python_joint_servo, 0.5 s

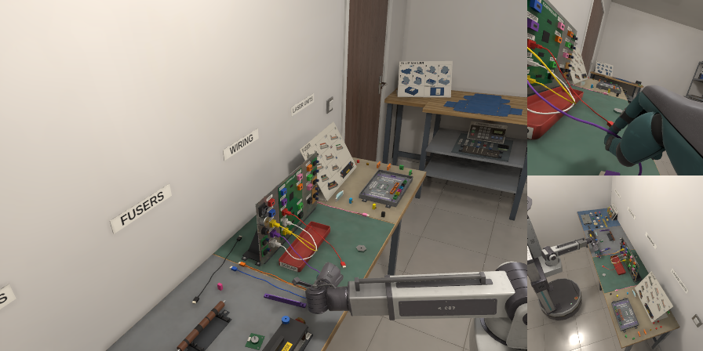R joints -10 81 91 -70 -97 128, 630 -106 920, 26 -59 -76, -36 -79 50, 0, tips 16 42 121, 17 52 120, 6 37 86, -9 31 77, -18 32 68. Torso joints 601. Base. Camera 373 1015 1964, 34 -81 -47, -93 -35 -6
arm.servo_j([-0.183, 1.411, 0.091, -1.227, -1.696, 2.238])
arm.gripper.move(0.000)
arm.move_thumb(0.016, 0.042, 0.121)
arm.move_index(0.017, 0.052, 0.120)
arm.move_middle(0.006, 0.037, 0.086)
arm.move_ring(-0.009, 0.031, 0.077)
arm.move_little(-0.018, 0.032, 0.068)
torso.move(0.601)
base.move(0.000, 0.000, 0.000)

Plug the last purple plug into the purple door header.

arm.servo_j([-0.176, 1.439, 0.088, -1.232, -1.699, 2.209])
arm.move_thumb(0.015, 0.039, 0.122)
arm.move_index(0.016, 0.057, 0.121)
arm.move_middle(0.006, 0.037, 0.087)
arm.move_ring(-0.009, 0.031, 0.078)
arm.move_little(-0.018, 0.033, 0.071)
